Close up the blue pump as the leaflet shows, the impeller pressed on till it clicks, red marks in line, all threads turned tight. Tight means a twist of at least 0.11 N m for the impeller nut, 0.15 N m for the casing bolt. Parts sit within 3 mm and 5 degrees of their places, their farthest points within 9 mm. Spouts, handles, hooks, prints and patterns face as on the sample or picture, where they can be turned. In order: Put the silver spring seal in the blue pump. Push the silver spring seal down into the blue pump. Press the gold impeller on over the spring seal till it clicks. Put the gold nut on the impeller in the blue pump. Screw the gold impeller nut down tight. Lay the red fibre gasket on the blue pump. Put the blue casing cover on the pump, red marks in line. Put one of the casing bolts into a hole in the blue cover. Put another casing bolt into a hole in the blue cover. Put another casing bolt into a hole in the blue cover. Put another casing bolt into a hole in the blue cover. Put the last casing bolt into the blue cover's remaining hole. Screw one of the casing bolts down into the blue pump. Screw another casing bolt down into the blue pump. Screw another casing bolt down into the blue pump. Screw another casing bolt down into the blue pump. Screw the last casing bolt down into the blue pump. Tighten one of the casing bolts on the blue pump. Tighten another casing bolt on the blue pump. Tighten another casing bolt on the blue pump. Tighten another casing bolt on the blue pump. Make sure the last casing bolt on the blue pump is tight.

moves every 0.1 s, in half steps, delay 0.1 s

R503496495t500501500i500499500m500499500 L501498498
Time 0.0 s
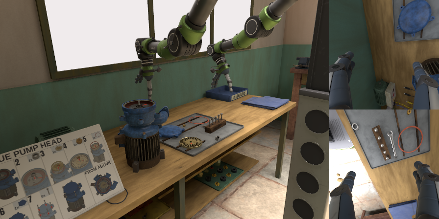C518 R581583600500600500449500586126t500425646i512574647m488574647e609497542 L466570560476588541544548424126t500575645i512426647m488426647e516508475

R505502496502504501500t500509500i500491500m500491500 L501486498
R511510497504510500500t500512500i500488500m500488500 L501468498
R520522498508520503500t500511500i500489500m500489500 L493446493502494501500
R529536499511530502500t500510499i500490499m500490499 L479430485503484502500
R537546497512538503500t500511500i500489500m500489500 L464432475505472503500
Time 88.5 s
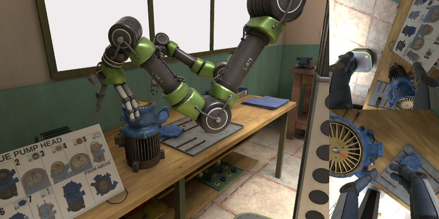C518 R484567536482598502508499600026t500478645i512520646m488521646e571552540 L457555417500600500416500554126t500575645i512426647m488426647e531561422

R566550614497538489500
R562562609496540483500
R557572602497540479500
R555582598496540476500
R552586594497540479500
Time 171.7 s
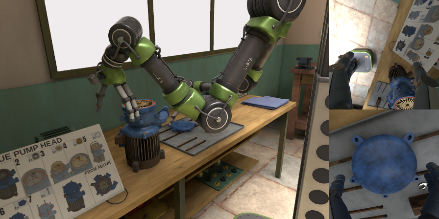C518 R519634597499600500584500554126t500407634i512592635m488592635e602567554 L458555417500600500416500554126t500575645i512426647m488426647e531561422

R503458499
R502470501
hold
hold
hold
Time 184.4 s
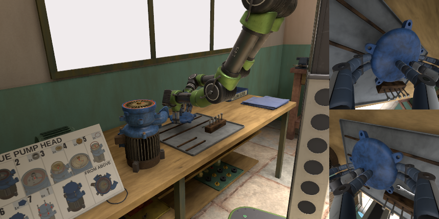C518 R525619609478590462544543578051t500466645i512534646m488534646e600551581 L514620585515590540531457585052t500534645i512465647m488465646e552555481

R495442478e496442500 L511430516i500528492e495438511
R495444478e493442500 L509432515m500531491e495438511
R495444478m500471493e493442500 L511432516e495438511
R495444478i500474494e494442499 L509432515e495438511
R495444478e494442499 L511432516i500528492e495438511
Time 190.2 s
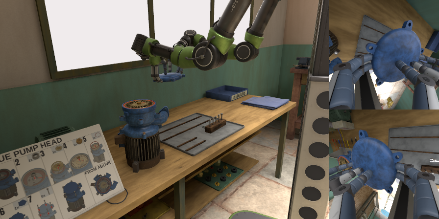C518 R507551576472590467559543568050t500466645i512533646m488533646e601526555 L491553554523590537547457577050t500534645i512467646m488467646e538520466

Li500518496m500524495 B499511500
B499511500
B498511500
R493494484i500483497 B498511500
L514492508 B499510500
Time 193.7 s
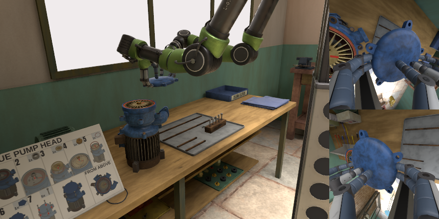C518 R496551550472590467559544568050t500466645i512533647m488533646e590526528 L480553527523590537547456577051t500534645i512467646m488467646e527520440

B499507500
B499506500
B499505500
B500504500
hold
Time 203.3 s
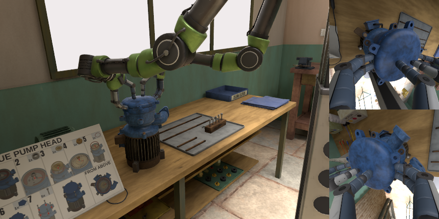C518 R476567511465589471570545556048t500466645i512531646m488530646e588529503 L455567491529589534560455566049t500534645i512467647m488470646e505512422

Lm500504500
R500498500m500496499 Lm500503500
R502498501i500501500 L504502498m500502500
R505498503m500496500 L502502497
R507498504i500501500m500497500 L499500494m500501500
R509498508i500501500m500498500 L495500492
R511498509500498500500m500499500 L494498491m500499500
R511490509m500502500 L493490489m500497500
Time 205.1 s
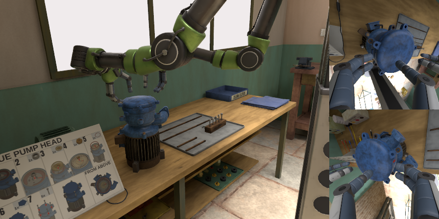C518 R480558515465589471569545556049t500466645i512533646m488532646e589529503 L452559488530589534560455566050t500534645i512467647m488467646e504512421

hold
hold
R502500501
L504498500
hold
R503498499
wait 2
R503482499t500502500i500499500m500499500 L503480499
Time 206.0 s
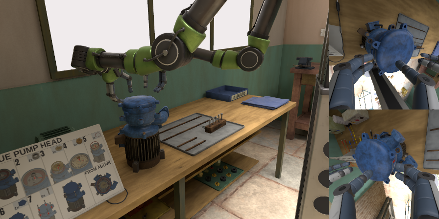C518 R480558515465589471569545556049t500466645i512533646m488532646e588529503 L452559488530589534560455566050t500534645i512467647m488467646e504512421

R507466504500502500500t500510500i500490500m500491500 L499460497
R527458521499504497500t500512500i500488500m500489500 L492432486497494501500
R552462542499508494500t500512500i500488500m500489500 L484418469492488502500
R577478565498514492500t500504499i500497499m500498500 L467424439486478503500
R593496577496518488500t500514495i500490497m500490497 L454444415479470503500
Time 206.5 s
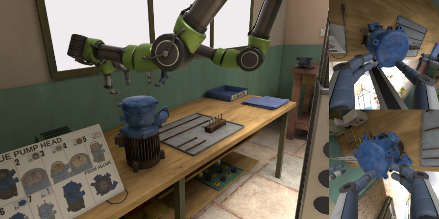C518 R486552520466590471573544553026t500479645i512521646m488521646e591530504 L449547484527591532556458571050t500534645i512467647m488467646e504512419

R601512584496524483500t500501500i500499500m500499500 L444462397476464504500
R602526585497528482500t500511497i500491498m500492498 L443470391474462505500
R599538583498530480500t500496503i500501502m500501502 L447470389476460504500
R597550582497532479500t500505499i500496500m500496500 L451470389476458504500
R594558580497536479500t500494502i500503501m500502501 L458470389477456502500
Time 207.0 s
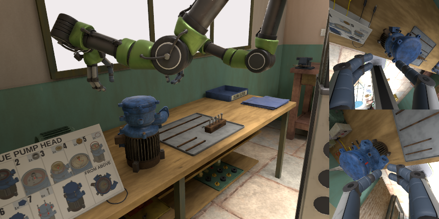C518 R506558538472593475586536537015t500485644i512516646m488517646e600531502 L438540462517596523535473589050t500534645i512467647m488467646e503514411

R595562578498538477500t500496501i500502501m500501501 L465470391477456502500
R593564577499540476500 L470468389479456503500
R592566576500540477500 L474466390482456503500
R589566577500542477500 L480466393483456501500
R590566575502542478500 L483466395485454502500
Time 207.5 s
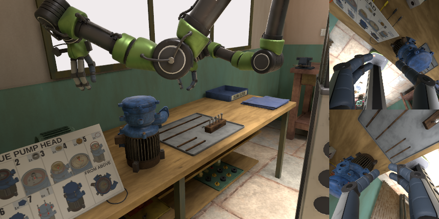C518 R525571554481596480597522510020t500481645i512518647m488518647e605532500 L431534439510599513505486599050t500534645i512467647m488467646e503515403

R590564575502542478500 L489466397485454502500
R590564575504542479500 L493466399485454502500
R589564577504542479500 L497466399487454501500
R590564575505544480500 L500464401488454500500
R591564578505544480500 L505464402490452501500
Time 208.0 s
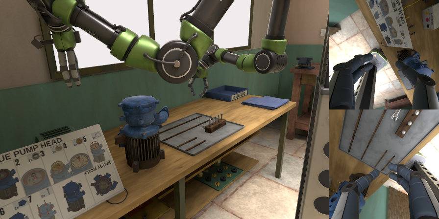C518 R543585570490598485598507480020t500481645i512518647m488518647e607532499 L429528418506600506473496596050t500534645i512467647m488467646e505517397

R591566578507542481500 L510464405490452501500
R591566578507540481500 L513466407492452502500
R591566578508538484500 L516466411492454502500
R592566579508536484500 L517464412493454503500
R593566577508534486500 L521464414493452503500
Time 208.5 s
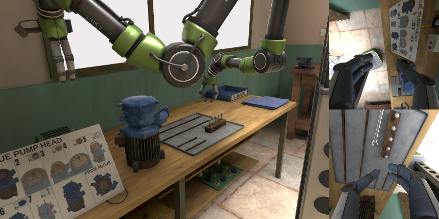C518 R562599587499600491588497453020t500481645i512518647m488518647e607532503 L431521399503600502442500582050t500534645i512467647m488467646e507518391

R590564575507530488500 L523466418495454504500
R587560573506526490500 L526468424497456505500
R576554564505520492500 L525470433498460503500
R563544554504516493500 L522474445498466503500
R548532540505510496500 L517482458499476502500
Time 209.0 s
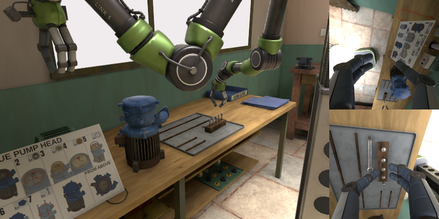C518 R578611601504600494578493438020t500481645i512518647m488518647e607530512 L435514384500600501420500560050t500534645i512467647m488467646e510519386

R532522527 L511488471499484502500
R519512514 L508492484500490500500
hold
hold
hold
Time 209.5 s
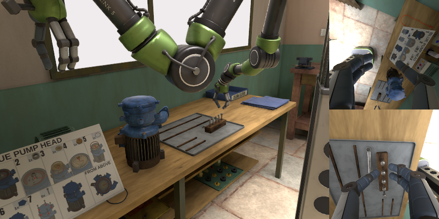C518 R583614605505600495577493436020t500481645i512518647m488518647e607530515 L436513381500600500416500554050t500534645i512467647m488467646e510519384

hold
R502512501500494500500
R502528504500488500500
R503544507500484500500
R503552507500482500500
R502550504
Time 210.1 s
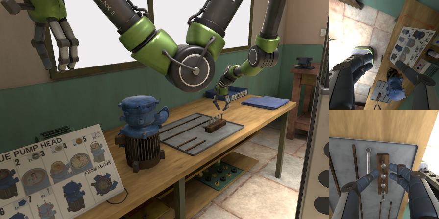C518 R583620606506600496581493442020t500481645i512518647m488518647e607528520 L436513381500600500416500554050t500534645i512467647m488467646e510519385

R502540501
R503524499
hold
L502500497
hold
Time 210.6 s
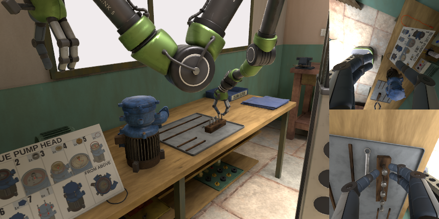C518 R583625606506600496583493444020t500481645i512518647m488518647e606527523 L436513381500600500416500554050t500534645i512467647m488467646e510519384

hold
hold
hold
R500498500
hold
R500498500
R500500500
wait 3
R500498500t500504500i500495500m500495500
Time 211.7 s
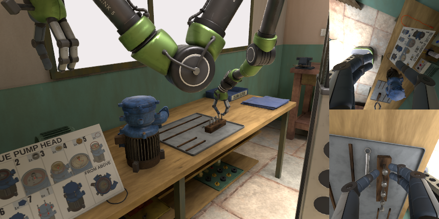C518 R583625606506600496583493444020t500481645i512518647m488518647e606527524 L436513380500600500416500554050t500534645i512467647m488467646e510519384

R499496502i500494500
Rt500505500m500495500
Rt500505500i500494500m500494500
Rt500505500i500494500m500494500
Rt500505500i500494500m500494500
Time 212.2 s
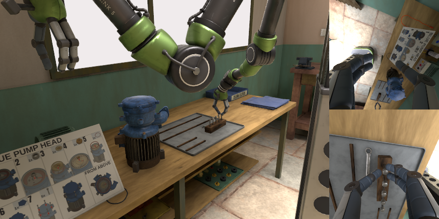C518 R582625606506600496583493444006t500488645i512510647m488511647e606527524 L436513380500600500416500554050t500534645i512467647m488467646e510519384

Rt500505500i500494499m500494499
Rt500502499i500497499m500498499
Rt500505497i500495497m500495497
Rt500509495i500492496m500493496
Rt500510495m500492496
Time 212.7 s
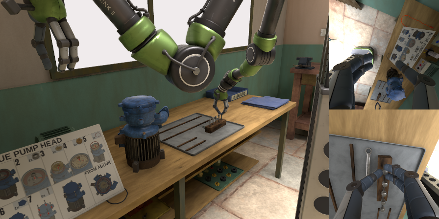C518 R582625606506600496583493444001t500489645i512507646m488508646e606527524 L436513380500600500416500554050t500534645i512467647m488467646e510519384

R503496499
R503484499
R503468499
R501452498
R501442498
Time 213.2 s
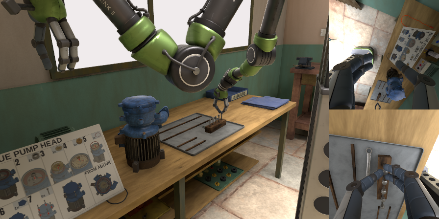C518 R583621607506600496583493444000t500490644i512507646m488508646e606528521 L436513381500600500416500554050t500534645i512467647m488467646e510519384

R501448498
R503460499
R501476498
hold
hold
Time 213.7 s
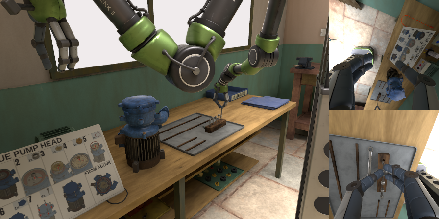C518 R582613606506600496583493444000t500490644i512507646m488508646e607529518 L436513380500600500416500554050t500534645i512467647m488467646e510519384

hold
R503482499500498500500
R503460499t500508497i500492496
R499428497500492500500
R491404492500488500500
R466396474500482500500
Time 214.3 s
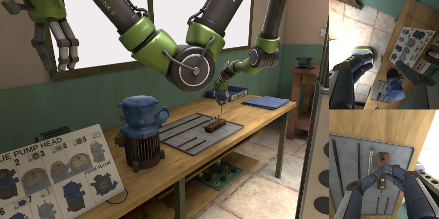C518 R582606606506600496584493446000t500490645i512507646m488508646e607530515 L436513381500600500416500554050t500534645i512467647m488467646e510519384

R441402458500480500500
R418420442500476500500
R403434432499474502500
R396442428499472502500
R395446427499472502500
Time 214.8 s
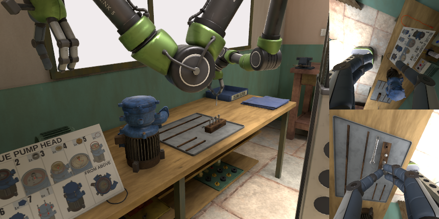C518 R568589597506600498592493460000t500490645i512507646m488508646e606531508 L436513380500600500416500554050t500534645i512467647m488467646e510519384

R395448427499470502500
R396448425499468502500
R396448425499466502500
R395448427499466502500
R393448426499464502500
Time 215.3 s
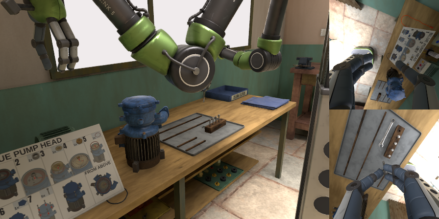C518 R546578582507600499598493482000t500490645i512507646m488508646e603531505 L436513380500600500416500554050t500534645i512467647m488467646e510519384

R393448426500464500500
R396448425498464499500
R395446427498464499500
R395446427499464502500
R395446427499462502500
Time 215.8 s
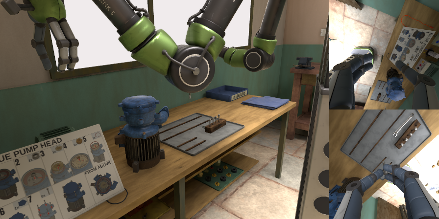C518 R524567567508600501599492507000t500490645i512507646m488508646e595530508 L436513380500600500416500554050t500534645i512467647m488467646e510519384

R395448427499462502500
R395446427500464500500
R395448427498464499500
R395448427498466499500
R393452426498466499500
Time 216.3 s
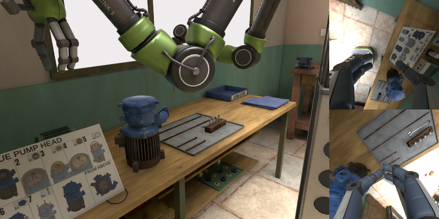C518 R501557552507600503594492533000t500490645i512507646m488508646e581526511 L436513380500600500416500554050t500534645i512467647m488467646e510519384

R391456425500468500500
R391464425500468500500
R389470424500470500500
R391478422498472499500
R389484421498474499500
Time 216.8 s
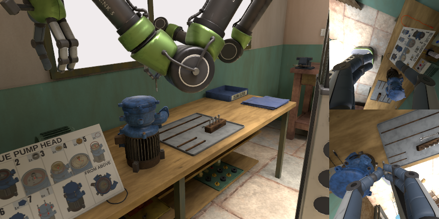C518 R478549536508600505584491553000t500490645i512507646m488508646e563518511 L436513380500600500416500554050t500534645i512467647m488467646e510519384

R389490424499476502500
R395494427499480502500
R408496436499484502500
R425498446500488500500
R446498462
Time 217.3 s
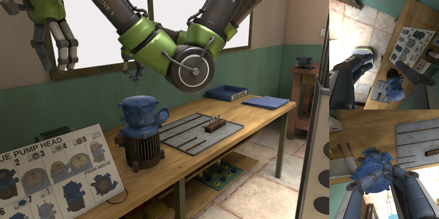C518 R456548521508600505575491566000t500490645i512507646m488508646e547506508 L436513380500600500416500554050t500534645i512467647m488467646e510519384

R465498473
R481498486499498502500
hold
hold
hold
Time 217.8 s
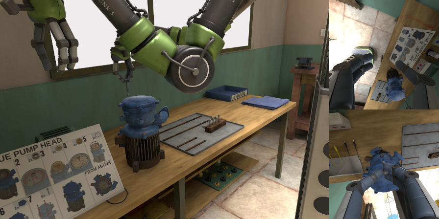C518 R449548516508600505573491568000t500490645i512507646m488508646e542502507 L436513380500600500416500554050t500534645i512467647m488467646e510519384

hold
hold
hold
R506496501
hold
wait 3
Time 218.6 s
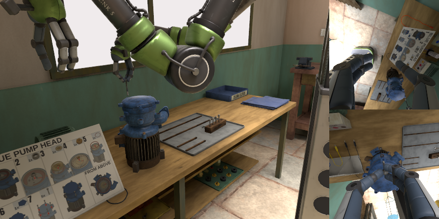C518 R450547517508600505573491568000t500490645i512507646m488508646e543502507 L436513380500600501416500554050t500534645i512467647m488467646e510519384

R503500502
R503502502
R502504504502500501500
R502504504
R503506502
R503504502
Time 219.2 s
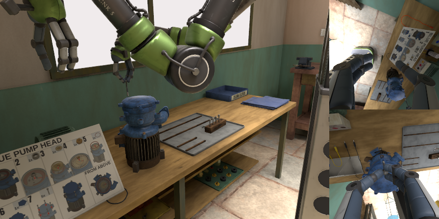C518 R449549517507600506573491568000t500490645i512507646m488508646e543502507 L436513380500600501416500554050t500534645i512467647m488467646e510519384

R503504502
hold
hold
hold
R503500499
R503504499
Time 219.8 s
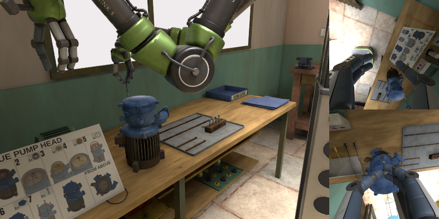C518 R449549517507600506573491567000t500490645i512507646m488508646e543502507 L436513380500600501416500554050t500534645i512467647m488467646e510519384

hold
hold
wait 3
R503500502
R503502502
R502504501
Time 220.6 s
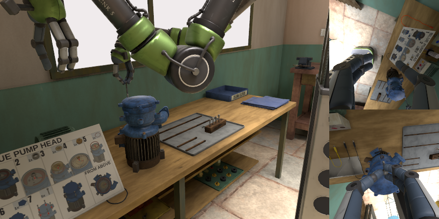C518 R449550517507600506573491567000t500490645i512507646m488508646e543502507 L436513380500600501416500554050t500534645i512467647m488467646e510519384

R503506499
R503508499
R504506500
R504504500
hold
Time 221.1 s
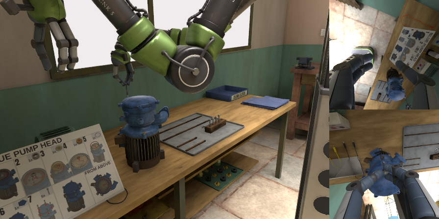C518 R449552517507600506573490568000t500490645i512507646m488508646e543502507 L436513380500600501416500554050t500534645i512467647m488467646e510519384

hold
hold
R503514502
R503530502499500502500
R503548502
R504556500
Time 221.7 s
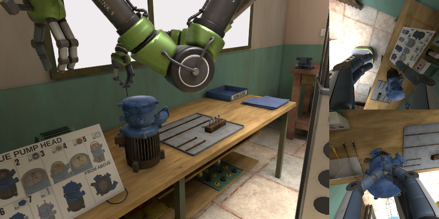C518 R449556517507600506573491567000t500490645i512507646m488508646e543502507 L436513380500600501416500554050t500534645i512467647m488467646e510519384

R503550499
R503540499
R503522499
R504510500
hold
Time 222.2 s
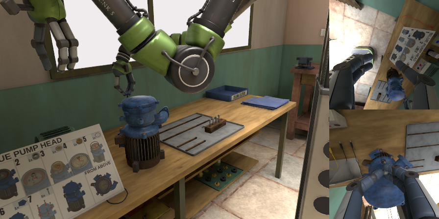C518 R449564517507600506573491568000t500490645i512507646m488507646e543502507 L436513380500600501416500554050t500534645i512467647m488467646e510519384

hold
hold
R503498502498500503500
R503500502497500505500
R505502503496502507500
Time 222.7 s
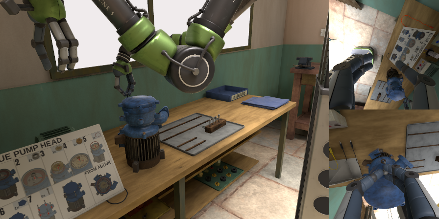C518 R449564517506600505573493568000t500490645i512507646m488507646e544503508 L436513380500600501416500554050t500534645i512467647m488467646e510519384

R504502500496500510500
R504500500
R504498500498500503500
hold
hold
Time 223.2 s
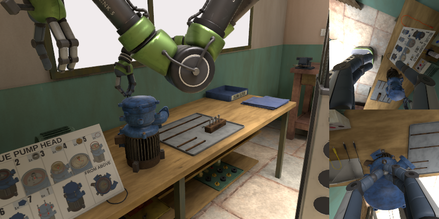C518 R449565517502600503574496567000t500490645i512507646m488507646e546505508 L436513380500600501416500554050t500534645i512467647m488467646e510519384

hold
R503500499
R503502499
R503504499
R502504501
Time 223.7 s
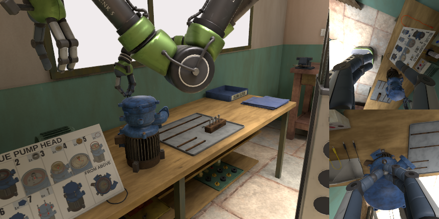C518 R449565517502600503574496567000t500490645i512507646m488507646e546505508 L436513380500600501416500554050t500534645i512467647m488467646e510519384

R502504501
hold
hold
hold
Rt500504499i500496499m500496499
Rt500501500i500499500m500500501
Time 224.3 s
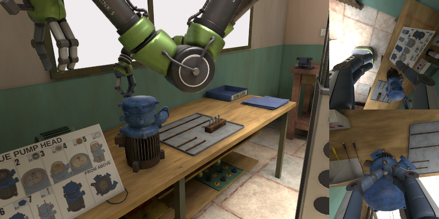C518 R449566517502600503574496567000t500490645i512507646m488507646e545505508 L436513380500600501416500554050t500534645i512467647m488467646e510519384

Rt500499500i500502500m500502500
Rt500497500i500503500m500503500
Rt500496500i500504500m500503500
Ri500503500m500503500
Rt500499500i500503500
